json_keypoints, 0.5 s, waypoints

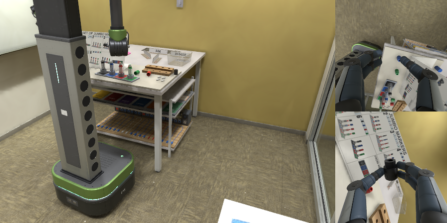R 464 105 971, 79 61 -9, 27 -21 94, 24, tips 0 -22 145, 12 20 146, -12 20 146. L 275 568 1006, 0 0 -100, 97 26 0, 39, tips 0 29 146, 12 -27 147, -12 -27 147. Base. Camera -1124 -1146 1437, 80 40 -45, 46 -89 2
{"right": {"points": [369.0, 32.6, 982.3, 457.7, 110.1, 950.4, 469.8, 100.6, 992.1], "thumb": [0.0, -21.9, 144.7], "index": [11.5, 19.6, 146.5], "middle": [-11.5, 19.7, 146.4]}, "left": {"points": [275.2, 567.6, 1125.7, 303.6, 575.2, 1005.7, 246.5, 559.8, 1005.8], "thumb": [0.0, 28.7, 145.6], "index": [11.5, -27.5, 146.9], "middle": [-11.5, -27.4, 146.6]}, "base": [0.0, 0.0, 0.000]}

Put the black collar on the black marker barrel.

{"right": {"points": [319.4, 128.9, 928.7, 429.7, 175.4, 945.5, 434.6, 149.2, 959.3], "thumb": [0.0, -12.0, 141.6], "index": [11.5, 10.8, 143.7], "middle": [-11.5, 10.9, 143.6]}, "left": {"points": [275.5, 567.7, 1125.6, 304.1, 575.3, 1005.5, 246.5, 559.8, 1005.6], "thumb": [0.0, 28.5, 145.4], "index": [11.5, -27.8, 146.9], "middle": [-11.5, -27.8, 146.6]}, "base": [0.0, 0.1, 0.000]}
